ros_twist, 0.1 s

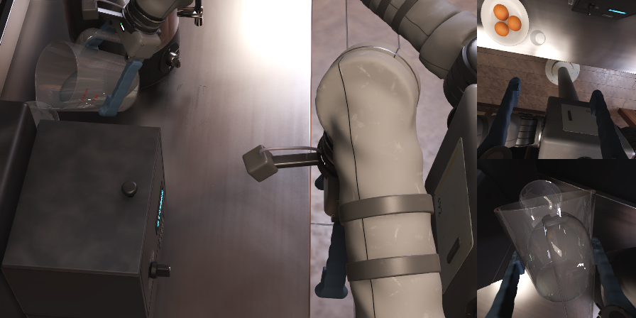R 688 -269 1094, 53 17 -83, 49 -86 14, 112. L 304 151 1368, 0 0 -100, 2 -100 0, 124. Camera 400 575 2123, 2 -56 -83, -100 -8 3

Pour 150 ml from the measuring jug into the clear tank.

right_twist: {linear: {x: 0.013, y: 0.010, z: 0.028}, angular: {x: -0.25, y: 0.36, z: 0.01}}
right_gripper: {position: 0.103}
left_twist: {linear: {x: 0.000, y: 0.000, z: 0.000}, angular: {x: 0.00, y: 0.00, z: 0.00}}
left_gripper: {position: 0.124}
